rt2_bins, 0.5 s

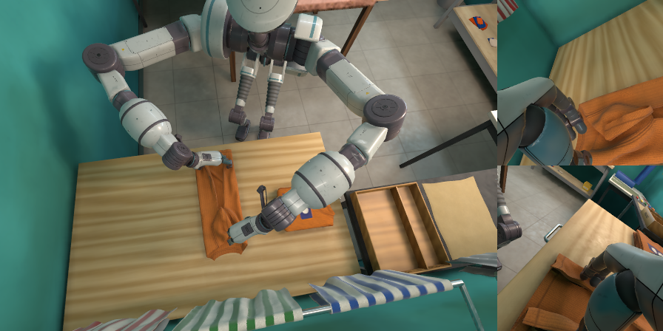R 641 -81 804, -1 0 -100, -40 92 0, 114, tips 21 -9 153, 30 125 155, 6 125 154. L 903 128 902, 0 0 -100, -69 72 0, 27, tips 21 -34 153, 30 -81 154, 6 -82 155. Base. Camera 952 138 1814, -33 -5 -94, -25 97 3

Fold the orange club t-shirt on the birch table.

0 114 122 128 128 128 128 9 128 128 128 128 128 128 128 129 129 128 128 128 128 128 128 197 128 128 128 128 128 128 128 128 128 128 128 128
